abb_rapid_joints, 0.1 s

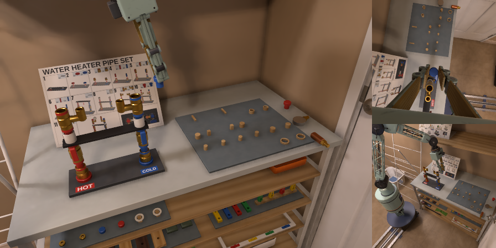R joints 7 18 103 -11 49 -134, 748 -141 333, 16 -17 -97, -73 -69 0, 30. Torso joints 11. Base. Camera 128 -505 623, 75 35 -55, 40 -92 -4
MoveAbsJ [7.3,17.9,102.9,-11.0,49.3,-134.3], vmax, fine, tool0;
g_MoveTo 29.9;
Set_torso [11.2];
Set_base [0.0,0.0,0.0];

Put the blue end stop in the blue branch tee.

MoveAbsJ [4.8,15.6,104.8,-10.3,51.2,-132.4], vmax, fine, tool0;
g_MoveTo 19.1;
Set_base [-0.1,-0.1,0.0];
